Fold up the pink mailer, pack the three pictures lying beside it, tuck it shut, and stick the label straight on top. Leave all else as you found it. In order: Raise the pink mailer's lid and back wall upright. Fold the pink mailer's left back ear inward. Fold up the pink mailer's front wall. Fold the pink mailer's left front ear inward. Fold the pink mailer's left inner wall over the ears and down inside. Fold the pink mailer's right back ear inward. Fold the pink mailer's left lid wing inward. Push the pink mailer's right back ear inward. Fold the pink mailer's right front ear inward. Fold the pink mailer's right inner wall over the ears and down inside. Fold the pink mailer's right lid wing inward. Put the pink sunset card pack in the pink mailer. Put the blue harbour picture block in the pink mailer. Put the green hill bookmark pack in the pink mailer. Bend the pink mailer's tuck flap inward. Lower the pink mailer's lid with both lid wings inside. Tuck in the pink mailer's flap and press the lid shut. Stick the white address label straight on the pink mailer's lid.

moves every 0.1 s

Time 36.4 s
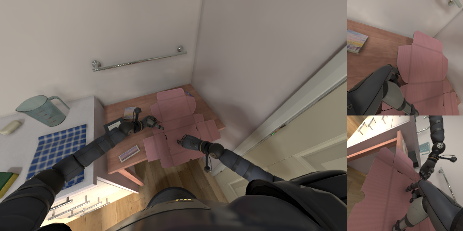C552 R520669331487580558402481505066t514490623i516598626m506544574r490540567l478539560e608616254 L480650353587548511531464412067t515512623i515403626m506456574r490460566l478462560e399608262 E490552

R498508505484499492500t503507502e491505520 L503500498505500500500
R499509504482500491500i504496501e487507520 L502504498505500500500
R499510504482500490500t502503501 L502506496505500501500
R499510503485500490500t501501500 L503505493506501503500
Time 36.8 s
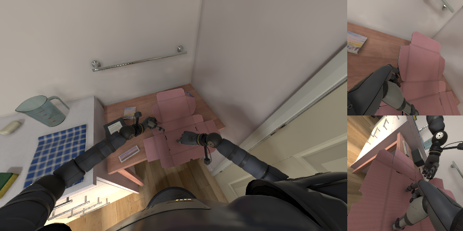C552 R519669331494592538401491506062t516494625i516597626m506544574r490540567l478539560e605617262 L481652351587548515531471410068t515512623i516402626m506456574r490460566l478462560e400611258 E490552

R500510502489500491500t501500500 L504501489507502503500
R500511499497500492500t500499499 L506495481508503504500
R501511497506501494500t500498499 L508489475509505506500
R501511496509501495500t499497499 L508490473508509507500i501505501
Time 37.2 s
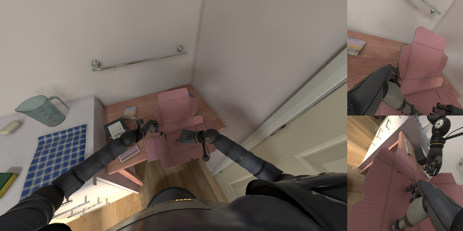C552 R519669331499593536400496507063t516492624i516596626m506544574r490540567l478539560e604618264 L483650344584552516528484405070t515512623i515399625m506456574r490460566l478462560e400615250 E490552

R501511497509501495500 L507496474505513508500
R502511498509500495500t500497499 L505502478503515509500i500507502
R502511498509500495500t500497499 L504505481501515508500i500507502e482478515
R503511499509500496500t501497498 L504508486498515508500i500508502e484473524
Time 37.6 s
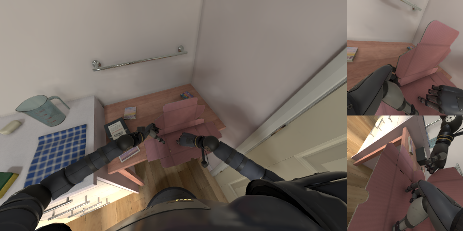C552 R519669331501586551400497507065t515489623i516595626m506544574r490540567l478539560e604620257 L485650334579561504511492401070t515512623i516397625m506457574r490460566l478462560e393608252 E490552

R504511499508500496500 L502512491495515508500i500510502e489470531
R504510499507501496500t502500500 L501516493493514508500e494473531
R503510500505501496500t503503501 L501518493493513507500i499508502e498479526
R502509500503500497500t503505502i504497501 L502517489495508504500i499506501e501491512
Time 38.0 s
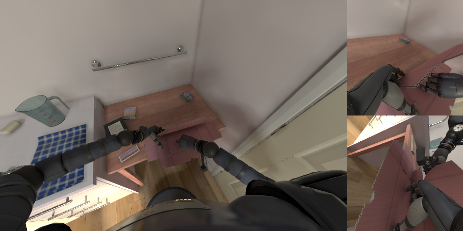C552 R519669331502579561400497507067t514488622i516597626m506544574r490540567l478539560e602621251 L485655329571569484492485401067t515512623i517404626m506457574r490460566l478462560e390597263 E490552

R502509501500500497500 L504517486
Rt503503501 L503513490i498502500
Rt504502500 L501507496
Rt504502500l501500499
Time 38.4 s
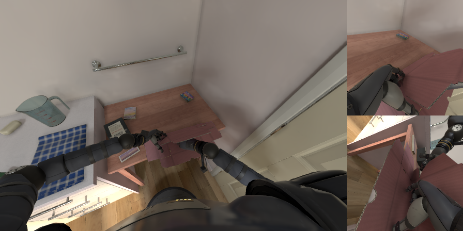C552 R519670331502578563400498506066t514490623i515597626m506544574r490540567l478539560e602621251 L487658326570569482490485402067t515512623i517404626m506457574r490460566l478462560e390599263 E490552

L500506499i497503500
Rt505503501
Rt505502500i504495501
Li497503500
Li496503500
Ri504495502
Li496504501
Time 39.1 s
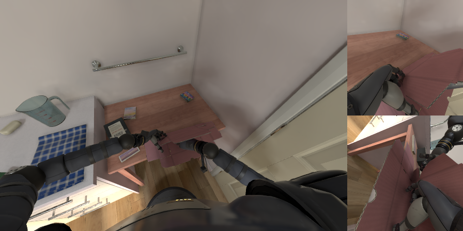C552 R519670331502578563400498506066t514489622i515597626m506544574r490540566l479539559e602621251 L487658325570569482490485402067t515512623i516403626m506457574r490460566l478462560e390599262 E490552

Ri505494502
hold
Ri505495501
Ri505496501 Li497503500
L501507499497502501500i497502500
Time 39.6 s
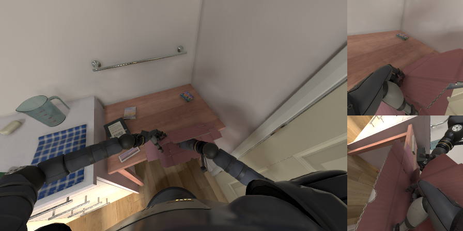C552 R519670331502578563400498506066t514489622i515597626m506544574r490540566l479539559e602621251 L487658325570569482489485402067t515512623i515404626m506457574r490460566l478462560e390599262 E490552

Ri505496501 L505508498497506501500
L506508499497506501500i497501500
L504508498497503501500
L504508497i500499499
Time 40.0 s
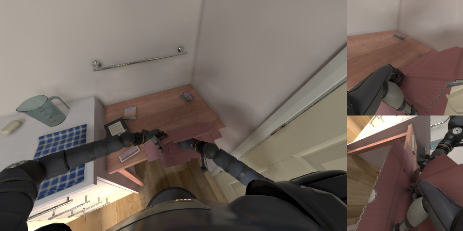C552 R520670331502578563400498506066t514489622i515597626m506544574r490540566l479539559e603621251 L487658326568570479484486402067t515512623i513404626m506457574r490460566l478462560e391596266 E490552

hold
R502508501498501498500 Li500498499
L504507498i500499500
Li501501501
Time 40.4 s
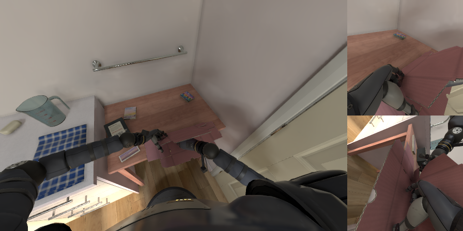C552 R520670331502578563400498506066t514490622i515597626m506544574r490540566l479539559e602621251 L488659325568570478484485402067t515512623i514403625m506457574r490460566l478462560e391597266 E490552

Rl500500501 Li501502501
Ri505495502 L504505501i501501501
L502501506
L499498513497501500500
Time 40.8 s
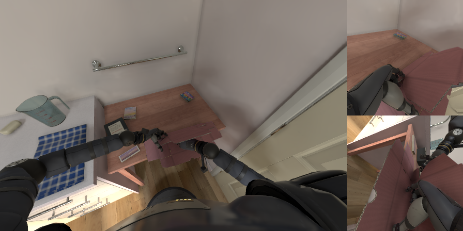C552 R520669331502578563400498506065t514490622i515597626m506544574r490540567l479539560e602621251 L487658327568570477484484403067t515512623i515405626m506457574r490460566l478462560e391596267 E490552

L495497521497499500500
Ri505496501l500500499 L490499524497494498500i500499499
R501509501i505497501 L485504520496489496500i500499499
L480506512495485496500i500498499
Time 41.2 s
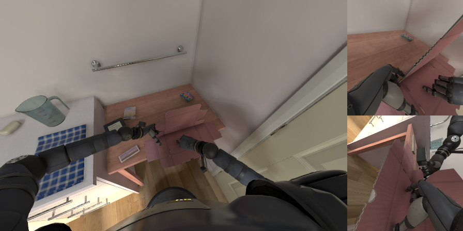C552 R519669331502578563400498506065t515490622i516597626m506544574r490540566l478539560e602621251 L482658336573566483495480402067t515512623i515404626m506457574r490460566l478462560e391594269 E490552

Ri504498501 L476506504496483496500i500493499
Ri504499500 L475506498498484497500i500492499
L479504497499487498500i500494499
Ri504500500 L486503499499491499500i500497499
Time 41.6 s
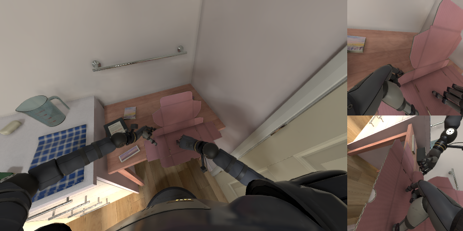C552 R519669331503578563400498506066t515490622i516597626m506544574r490540566l478539559e602621251 L472660335578563497515477404071t515512623i515396624m506456574r490460566l478462560e388600257 E490552

Ri504500500 L494502501
hold
L500501502
Ri504499501
Ri504498501
hold
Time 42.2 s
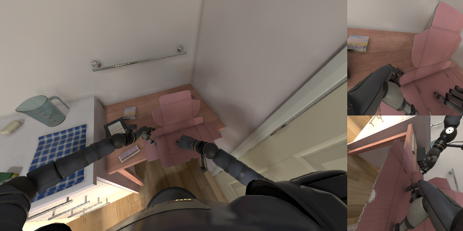C552 R519669331503578563400498506066t515490622i516597626m506544574r490540566l478539559e602621251 L471660335578562498517476404072t515512623i515394624m506456574r490460566l478462560e387600255 E490552

Ri504498501
R501508501i504497501
R501504501
R501498501
R501492501i503497501
R501487500t499499501
